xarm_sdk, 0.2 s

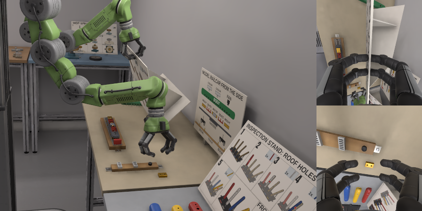R 503 -425 65, 7 -25 -97, 97 26 0, 46, tips 18 -30 130, 18 31 131, -18 30 130, -18 -31 131. L 497 49 330, 34 2 -94, 94 2 34, 0, tips 18 5 130, 18 -9 130, -18 -9 129, -18 6 129. Base. Camera 129 -1565 681, 28 90 -33, 96 -27 9
right.set_servo_cartesian([503.3, -425.1, 65.1, 179.9, 14.8, 105.1])
right.set_gripper_position(307)
right.move_thumb(18.4, -30.5, 130.4)
right.move_index(18.4, 31.1, 130.9)
right.move_middle(-18.4, 30.3, 130.4)
right.move_ring(-18.4, -30.9, 130.6)
left.set_servo_cartesian([497.4, 48.6, 330.3, 160.0, -0.9, 91.3])
left.set_gripper_position(0)
left.move_thumb(18.0, 5.5, 129.9)
left.move_index(18.4, -8.5, 129.7)
left.move_middle(-18.4, -8.8, 129.4)
left.move_ring(-18.4, 5.9, 129.3)
base.move(0.0, 0.0, 0.0)

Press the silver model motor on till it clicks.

right.set_servo_cartesian([503.2, -425.2, 65.2, 179.9, 14.9, 105.1])
right.set_gripper_position(305)
right.move_thumb(18.4, -30.9, 131.1)
right.move_index(18.4, 30.9, 130.8)
right.move_middle(-18.4, 30.0, 130.4)
right.move_ring(-18.4, -31.7, 130.3)
left.set_servo_cartesian([481.4, 6.4, 331.6, 159.7, -0.3, 91.0])
left.move_thumb(18.5, -12.2, 114.5)
left.move_index(18.4, 17.5, 109.6)
left.move_middle(-18.4, 16.3, 111.2)
left.move_ring(-18.4, -22.1, 96.4)
base.move(0.0, -0.1, 0.0)
